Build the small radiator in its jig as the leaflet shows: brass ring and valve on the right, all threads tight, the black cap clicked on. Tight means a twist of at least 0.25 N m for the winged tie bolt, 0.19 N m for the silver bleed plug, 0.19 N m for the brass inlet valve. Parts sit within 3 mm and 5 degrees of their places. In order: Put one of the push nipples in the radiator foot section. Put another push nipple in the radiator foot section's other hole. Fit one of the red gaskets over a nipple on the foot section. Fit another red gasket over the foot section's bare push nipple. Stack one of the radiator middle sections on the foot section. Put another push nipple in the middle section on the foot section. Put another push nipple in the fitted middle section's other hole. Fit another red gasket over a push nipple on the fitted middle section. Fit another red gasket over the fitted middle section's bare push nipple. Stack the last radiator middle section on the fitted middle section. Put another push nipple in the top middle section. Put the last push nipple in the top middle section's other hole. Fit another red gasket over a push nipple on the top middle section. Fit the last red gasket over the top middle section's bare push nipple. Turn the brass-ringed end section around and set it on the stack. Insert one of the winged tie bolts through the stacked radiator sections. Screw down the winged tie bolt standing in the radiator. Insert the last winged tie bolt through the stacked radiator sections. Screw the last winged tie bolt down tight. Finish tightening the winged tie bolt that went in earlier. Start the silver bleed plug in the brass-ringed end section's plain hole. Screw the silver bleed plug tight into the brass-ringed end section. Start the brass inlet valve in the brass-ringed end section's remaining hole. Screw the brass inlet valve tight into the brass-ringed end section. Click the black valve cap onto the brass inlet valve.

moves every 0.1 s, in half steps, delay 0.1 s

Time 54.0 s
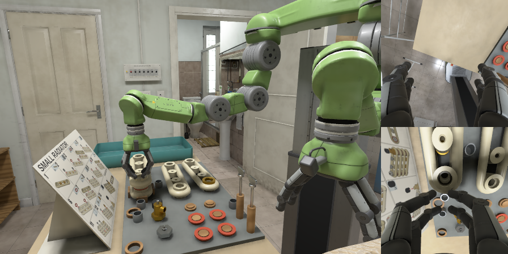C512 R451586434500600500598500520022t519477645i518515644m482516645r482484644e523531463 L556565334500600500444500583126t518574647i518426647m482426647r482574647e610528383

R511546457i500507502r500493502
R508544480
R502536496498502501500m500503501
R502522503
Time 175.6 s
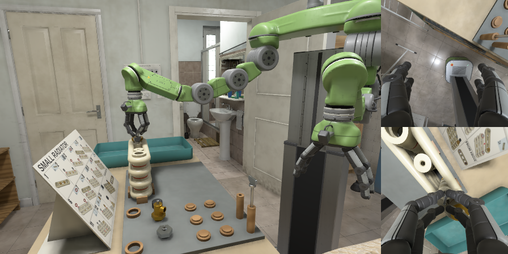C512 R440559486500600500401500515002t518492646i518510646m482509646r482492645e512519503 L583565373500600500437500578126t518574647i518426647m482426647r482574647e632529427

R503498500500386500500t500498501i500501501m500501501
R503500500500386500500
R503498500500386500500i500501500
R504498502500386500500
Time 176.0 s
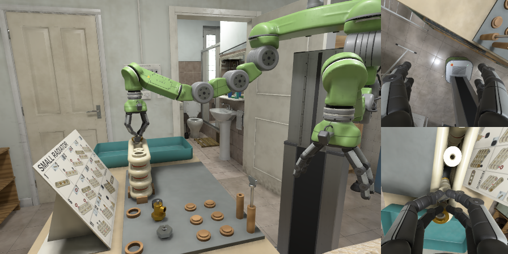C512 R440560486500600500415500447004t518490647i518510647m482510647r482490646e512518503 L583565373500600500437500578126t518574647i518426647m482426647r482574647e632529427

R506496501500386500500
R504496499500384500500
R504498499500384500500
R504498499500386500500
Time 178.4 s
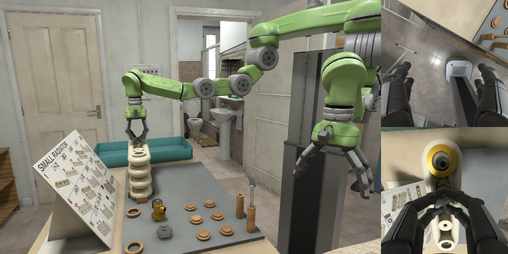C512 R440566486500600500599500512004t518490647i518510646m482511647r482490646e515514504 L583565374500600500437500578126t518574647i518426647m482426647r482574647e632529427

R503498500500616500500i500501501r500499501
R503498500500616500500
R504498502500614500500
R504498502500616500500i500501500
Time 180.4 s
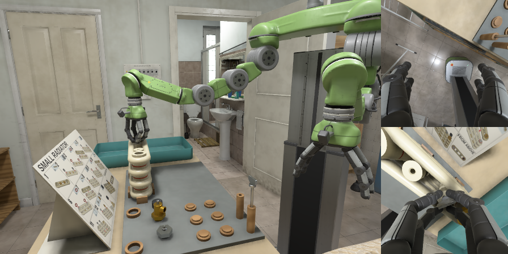C512 R440566485500600500416500554005t518490647i518510646m482511647r482489647e513521503 L583565374500600500437500578126t518574647i518426647m482426647r482574647e632529427

hold
R504498499
R506492501500494500500
R505478504500478500500
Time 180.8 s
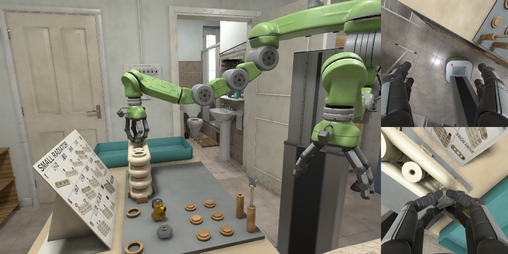C512 R440566485500600500416501555005t518490647i518511646m482511647r482489647e513521503 L583565373500600500437500578126t518574647i518426647m482426647r482574647e632529427

R503468508501456502500
R503468505501426502500r500501500
R504476502500402500500
R506486501499388498500
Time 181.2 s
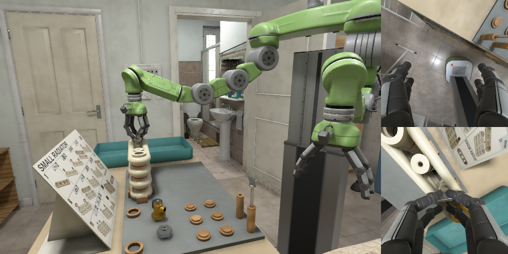C512 R439561486500600500404500527005t518490647i518511646m482511647r482488647e512519503 L583565373500600500437500577126t518574647i518426647m482426647r482574647e632529427

R504494502500384500500
R504498502500384500500
R503498500500382500500
R503496500500382500500
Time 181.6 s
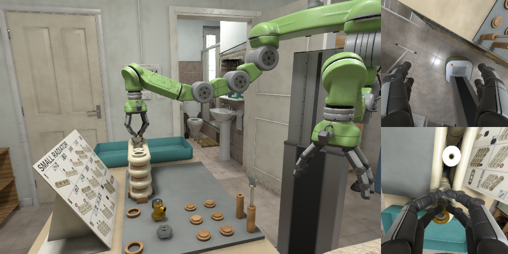C512 R439560486500600500420500440005t518490647i518511646m482511647r482489647e512517503 L583565373500600500437500578126t518574647i518426647m482426647r482574647e632529427

R504498499500382500500
R504498499500382500500
R504498499500382500500
R506498501500384500500
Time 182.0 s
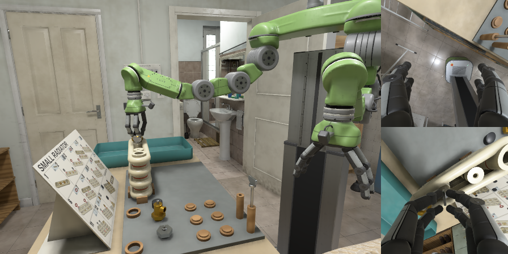C512 R439560486500600500482500402005t518490647i518511646m482511647r482489647e513515503 L583565373500600500437500578126t518574647i518426647m482426647r482574647e632529427

R506498501500384500500
R503496500500382500500
R503496500500382500500
R504498499500382500500
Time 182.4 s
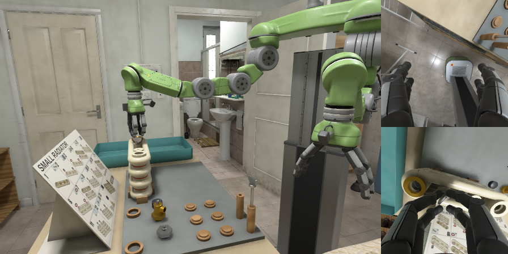C512 R439560486501600500569500428005t518490647i518511646m482511647r482489647e513512503 L583565373500600500437500578126t518574647i518426647m482426647r482574647e632529427

R504498499500384500500
R504498499498384501500
R503496500498384501500
R504498502500382500500
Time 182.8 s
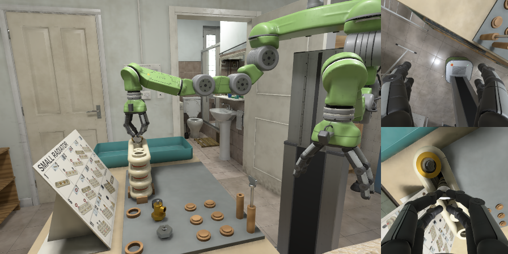C512 R440560486500600500600500493005t518490647i518511646m482511647r482489647e514509503 L583565373500600500437500578126t518574647i518426647m482426647r482574647e632529427

R504496502501382502500
R506498501498382501500
R504498499498384501500
R503496500500384500500e499490498
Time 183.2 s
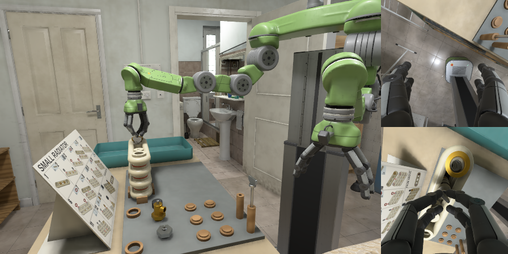C512 R440560486500600500571500570005t518490647i518511646m482511647r482489647e515506504 L583565373500600500437500578126t518574647i518426647m482426647r482574647e632529427

R503498500500384500500e498500497
R503498500500382500500
R506498501500382500500e499498498
R504496502498382501500
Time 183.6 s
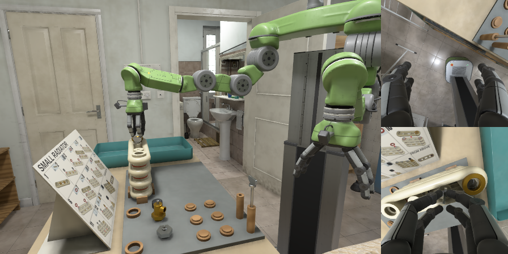C512 R440560486500600500485500599005t518490647i518511646m482511647r482489647e515504504 L583565373500600500437500577126t518574647i518426647m482426647r482574647e632529427

R504500502498394501500e497494500
R503500500500418500500
R504506499500440500500e498484497
R503516500500466500500
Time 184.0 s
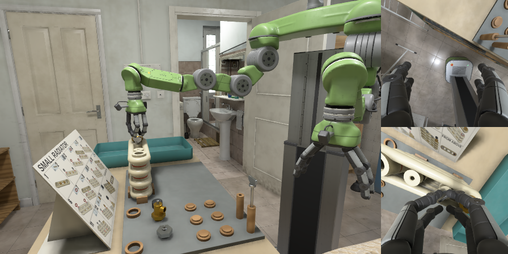C512 R440560486500600500426500567005t518490647i518511646m482511647r482489647e515502504 L583565373500600500437500577126t518574647i518426647m482426647r482574647e632529427

R504528502500490500500
R506528501500516500500e499528498
R503516500501540502500e499528498
R504508502500572500500i500501501
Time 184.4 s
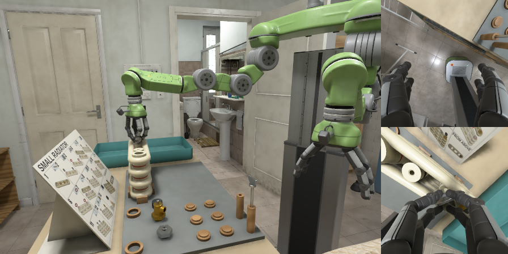C512 R440565486500600500424500565004t518490647i518510646m482511647r482489647e515506504 L583565373500600500437500577126t518574647i518426647m482426647r482574647e632529427

R504502502500600500500
R504500502500614500500
R506500501500616500500i500501501
R506498501500616500500
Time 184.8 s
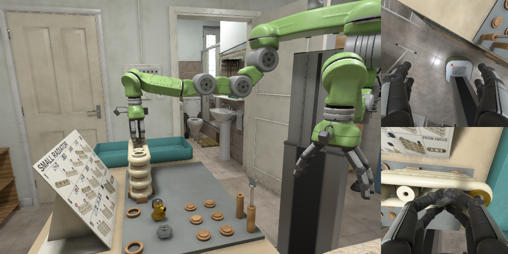C512 R439566486500600500485500599004t518490647i518509646m482511647r482489647e515510504 L583565373500600500437500577126t518574647i518426647m482426647r482574647e632529427

R506500501500616500500i500502502
R504498499500616500500
R504498499501616502500i500503501e499506498
R504496499501616502500
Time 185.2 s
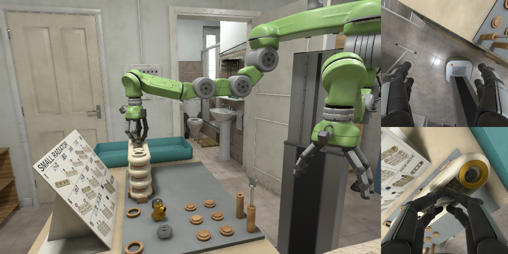C512 R440566486500600500554500584004t518490647i518510647m482511647r482489647e514513504 L583565373500600500437500578126t518574647i518426647m482426647r482574647e632529427

R504498499500616500500
R504498499500616500500
R504496499500616500500
R504498499500616500500
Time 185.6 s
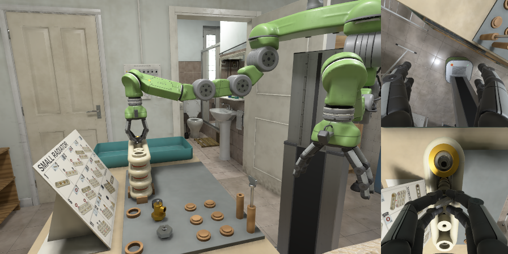C512 R439566486500600500599500516005t518490647i518510647m482511647r482489647e514515504 L583565374500600500437500578126t518574647i518426647m482426647r482574647e632529427

R504498499500616500500i500502500
R503498500500616500500
R504498502500616500500r500501499
R504498502500616500500
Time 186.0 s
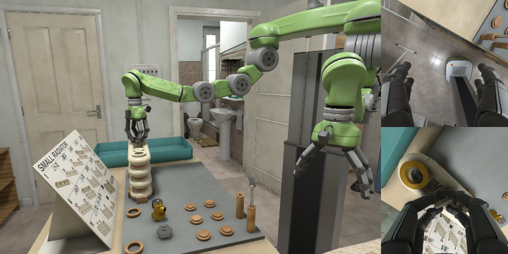C512 R439566486500600500572500430006t518490647i518512647m482511647r482489647e514518504 L583565373500600500437500577126t518574647i518426647m482426647r482574647e632529427

R506498501500616500500i500500499
R506496501500616500500i500499500
R506496501500616500500
R506496501500616500500i500499500
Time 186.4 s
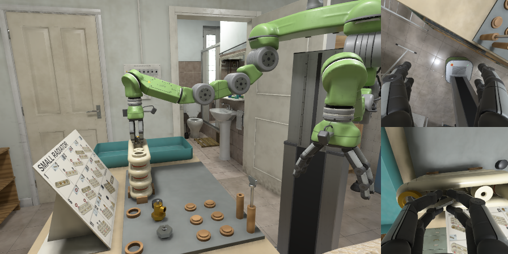C512 R439566486500600500507500400006t518490647i518512647m482511647r482490646e513520503 L583565373500600500437500577126t518574647i518426647m482426647r482574647e632529427

R506496501500614500500
R506498501500616500500
R504498499500616500500r500499501
R504498499500616500500r500498501
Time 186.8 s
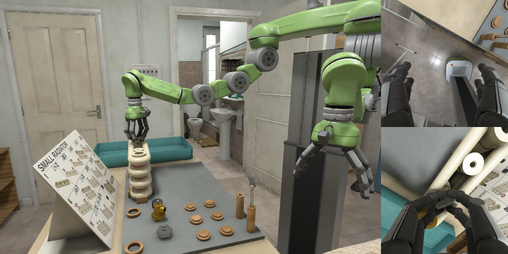C512 R439566486500600500431500427005t518490647i518511647m482511647r482491646e513521504 L583565373500600500437500578126t518574647i518426647m482426647r482574647e632529427

R504496499500616500500
R506496498500616500500r500497501
R505496497501614502500
R504498495501596502500i500499500r500497501
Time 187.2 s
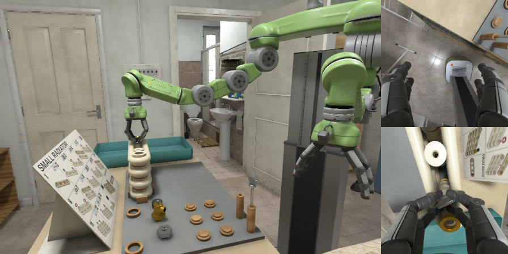C512 R439566486500600500401500512005t518490647i518511647m482511647r482490646e513522503 L583565374500600500437500578126t518574647i518426647m482426647r482574647e632529427

R504498495500572500500
R505498497500540500500
R503496498500516500500
R503496498r500497501
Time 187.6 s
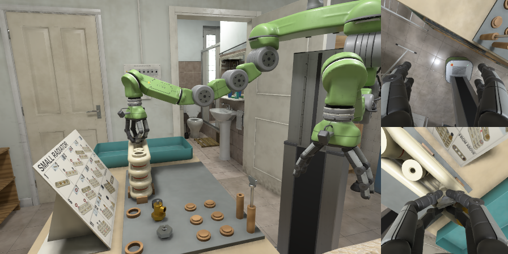C512 R439567485500600500415500553005t518490647i518510647m482511647r482490646e513522503 L583565374500600500437500578126t518574647i518426647m482426647r482574647e632529427

hold
R504498499
R506492501500494500500
R505478504500478500500
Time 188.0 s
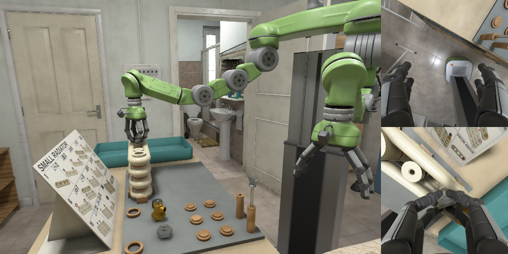C512 R439566485500600500416500554005t518490647i518510647m482511647r482489647e513521503 L583565373500600500437500578126t518574647i518426647m482426647r482574647e632529427

R505468507500454500500
R503468505500426500500r500501500
R504476502500402500500
R504486502500390500500r500502499
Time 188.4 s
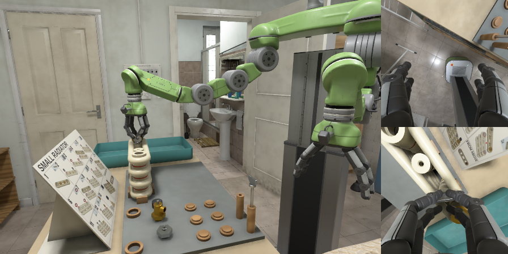C512 R439561486500600500401500516005t518490647i518510647m482511647r482488647e512519503 L583565373500600500437500577126t518574647i518426647m482426647r482574647e632529427

R506494501500386500500
R506498501500384500500
R503498500500382500500
R503498500500382500500
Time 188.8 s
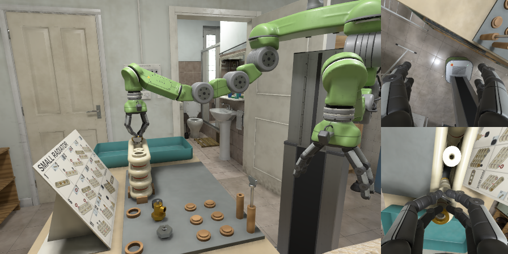C512 R440560486500600500415500448005t518490647i518510647m482511647r482489646e512518503 L583565373500600500437500577126t518574647i518426647m482426647r482574647e632529427

R503496500500384500500
R506498501500384500500e500496500
R504498499500384500500
R504498499500384500500
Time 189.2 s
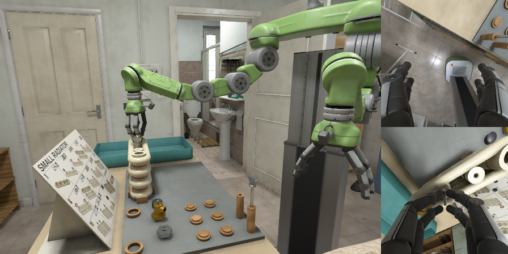C512 R439560486500600500482500402005t518490647i518510647m482511647r482490646e512517503 L583565373500600500437500578126t518574647i518426647m482426647r482574647e632529427

R504496499500384500500
R506498501500382500500
R506498501500382500500
R503496500500384500500
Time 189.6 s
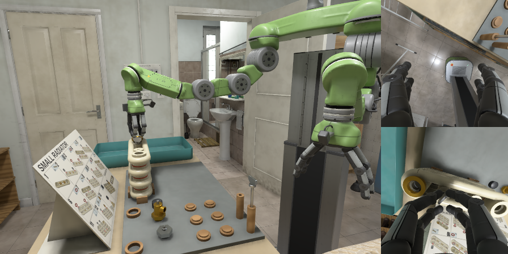C512 R440560486500600500570500428005t518490647i518510647m482511647r482490646e513514503 L583565373500600500437500578126t518574647i518426647m482426647r482574647e632529427

R503496500500384500500
R503498500500384500500
R506500501500384500500
R504498499498384501500
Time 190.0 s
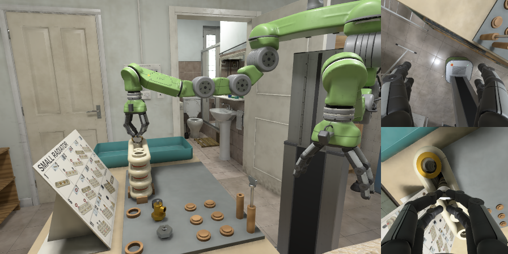C512 R439560486500600500600500493005t518490647i518510647m482511647r482490646e513512503 L583565373500600500437500578126t518574647i518426647m482426647r482574647e632529427

R504496499498384501500
R504496502500384500500
R504498502500384500500
R503498500500384500500
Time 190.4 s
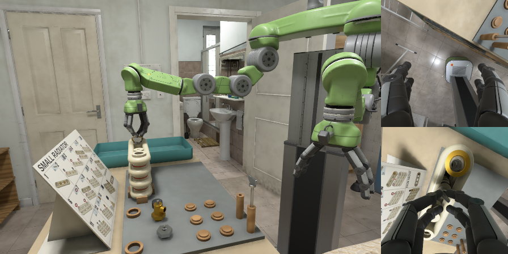C512 R440560486500600500572500569005t518490647i518510647m482511647r482490646e514508504 L583565373500600500437500578126t518574647i518426647m482426647r482574647e632529427

R503498500498384501500
R504496499498382501500e502488499
R506498501500382500500e500498500
R504498502500384500500
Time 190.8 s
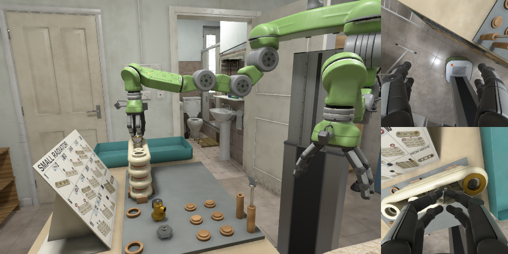C512 R440560486500600500497500600005t518490647i518510647m482511647r482490646e515505504 L583565373500600500437500578126t518574647i518426647m482426647r482574647e632529427

R503500500500392500500
R503502500498412501500
R504510499498440501500
R504522502500470500500
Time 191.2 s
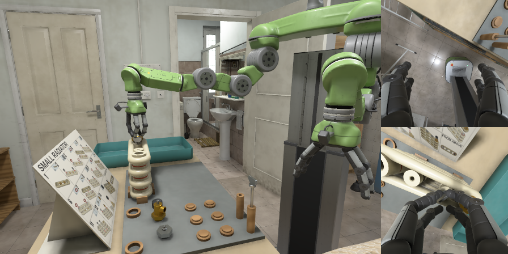C512 R440561486500600500425500566005t518490647i518510647m482511647r482490646e515503504 L583565373500600500437500578126t518574647i518426647m482426647r482574647e632529427

R503528500500498500500
R503522500500526500500
R504512502501554502500
R506506501501584502500i500501500
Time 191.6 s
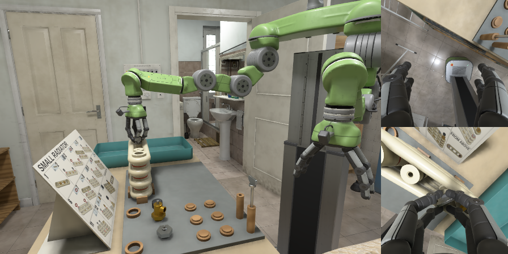C512 R439565486500600500425501566004t518490647i518510646m482511647r482490646e515505504 L583565373500600500437500578126t518574647i518426647m482426647r482574647e632529427

R506502501500606500500
R506500501500616500500
R504500502500616500500i500502501
R506500501500616500500
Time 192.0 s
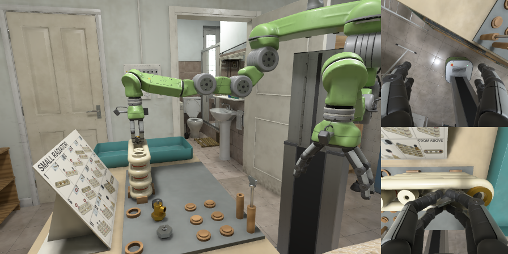C512 R439566486500600500484500599004t518490647i518510646m482511647r482490646e515509504 L583565373500600500437500577126t518574647i518426647m482426647r482574647e632529427

R506498501500616500500
R506498501500616500500
R504498499500616500500
R504498499500616500500i500502501
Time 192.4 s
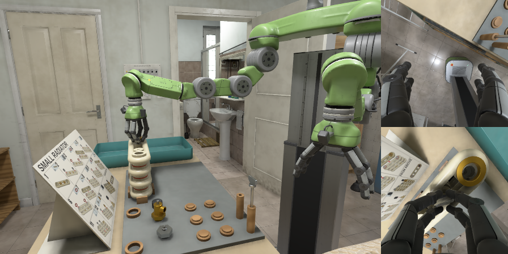C512 R440566486500600500563500578004t518490647i518510646m482511647r482490646e515513504 L583565373500600500437500578126t518574647i518426647m482426647r482574647e632529427

R504496499500616500500
R504498499500616500500
R504498499501616502500
R504498499501614502500
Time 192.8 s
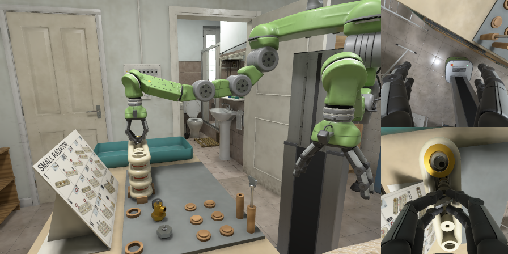C512 R440567486500600500600500506005t518490647i518510647m482511647r482490646e514516504 L583565374500600500437500578126t518574647i518426647m482426647r482574647e632529427

R504498499500614500500i500502500
R503498500500616500500
R504498502500616500500
R504498502500616500500r500500501
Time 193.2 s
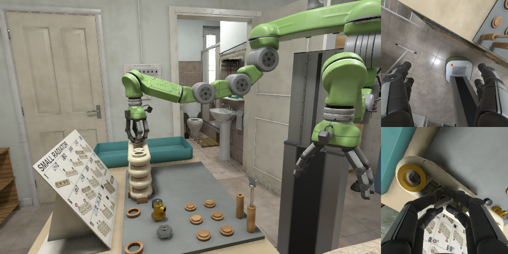C512 R439567486500600500572500431006t518490647i518511647m482511647r482489646e514519503 L583565373500600500437500577126t518574647i518426647m482426647r482574647e632529427

R504498502500616500500i500499500
R506498501500616500500
R506496501500616500500
R506498501500616500500r500499500
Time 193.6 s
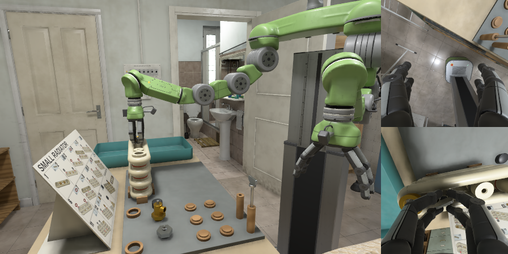C512 R439567486500600500497500400006t518490647i518512647m482511647r482490647e513520503 L583565373500600500437500577126t518574647i518426647m482426647r482574647e632529427

R506498501500616500500
R506498501500616500500
R504498499500616500500
R504496499500616500500r500497501
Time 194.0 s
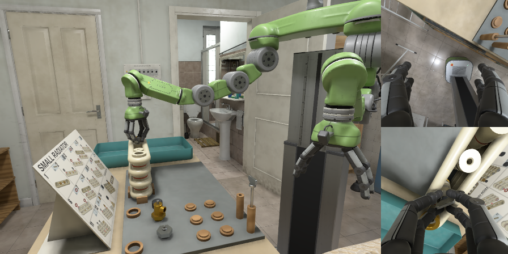C512 R439567486501600500418501443005t518490647i518511647m482511647r482491646e513521503 L583565373500600500437500578126t518574647i518426647m482426647r482574647e632529427

R504496499501616502500
R505496497501616502500
R504498495501606502500r500497500
R504498495498586501500i500499500
